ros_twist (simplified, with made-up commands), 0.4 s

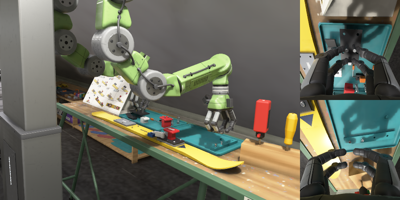R 479 -323 934, -3 -13 -99, 99 -13 -1, 14, tips 18 -15 130, 18 15 130, -18 14 130, -18 -15 130. L 530 222 917, 0 0 -100, 100 -1 0, 21, tips 18 19 146, 18 -17 146, -18 -10 146, -18 11 146. Base. Camera -359 -856 1249, 65 73 -20, 75 -66 4

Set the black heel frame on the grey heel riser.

right_twist: {linear: {x: 0.000, y: 0.000, z: 0.000}, angular: {x: 0.00, y: 0.00, z: 0.00}}
right_gripper: {position: 0.014}
right_thumb: {thumb_x: 0.000, thumb_y: 0.000, thumb_z: 0.000}
right_index: {index_x: 0.000, index_y: 0.000, index_z: 0.000}
right_middle: {middle_x: 0.000, middle_y: 0.000, middle_z: 0.000}
right_ring: {ring_x: 0.000, ring_y: 0.000, ring_z: 0.000}
left_twist: {linear: {x: -0.159, y: -0.103, z: 0.047}, angular: {x: 0.00, y: 0.00, z: 0.00}}
left_gripper: {position: 0.006}
left_thumb: {thumb_x: 0.000, thumb_y: -0.010, thumb_z: -0.005}
left_index: {index_x: 0.000, index_y: 0.015, index_z: -0.007}
left_middle: {middle_x: 0.000, middle_y: 0.015, middle_z: -0.010}
left_ring: {ring_x: 0.000, ring_y: -0.015, ring_z: -0.010}
cmd_vel: {linear: {x: 0.000, y: 0.000}, angular: {z: 0.000}}
